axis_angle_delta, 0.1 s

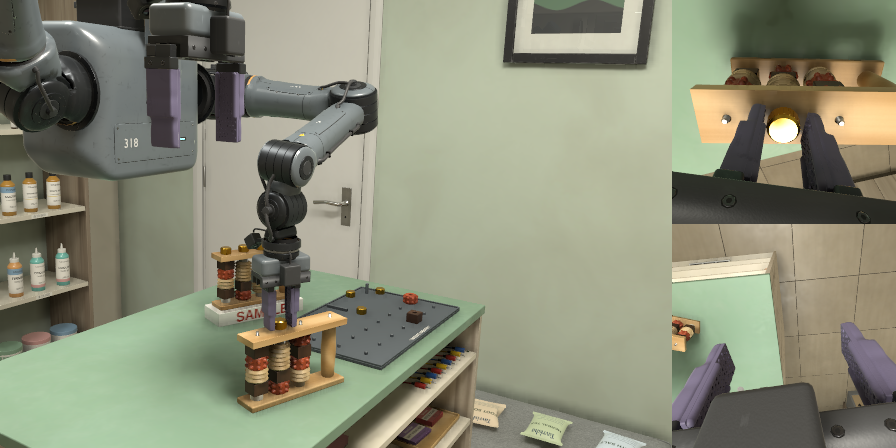R 511 -428 515, 0 0 -100, 0 -100 0, 94. L 370 -8 151, 0 1 -100, 55 84 1, 33. Base. Camera 926 -977 563, -41 89 -20, 90 43 4

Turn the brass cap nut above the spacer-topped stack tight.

left position: 0.0 0.0 0.0; rotation: -0.12 0.19 -0.98 0.1; gripper: 0.0
base: 0.0 0.0 0.0
